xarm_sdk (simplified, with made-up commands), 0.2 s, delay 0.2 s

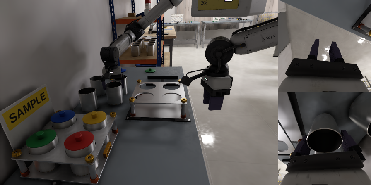R 539 -272 105, 0 0 -100, 86 -51 0, 87. L 459 253 178, 0 0 -100, -56 -83 0, 32. Base. Camera 951 528 471, -53 -74 -42, -79 60 -5
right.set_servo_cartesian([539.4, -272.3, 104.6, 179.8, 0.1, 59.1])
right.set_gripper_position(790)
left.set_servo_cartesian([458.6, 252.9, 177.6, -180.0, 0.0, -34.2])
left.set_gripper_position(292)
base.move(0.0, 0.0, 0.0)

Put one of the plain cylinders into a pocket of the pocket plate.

right.set_servo_cartesian([505.3, -252.4, 197.4, 179.7, 0.1, 59.0])
right.set_gripper_position(685)
left.set_servo_cartesian([459.6, 252.2, 177.9, -180.0, -0.1, -34.2])
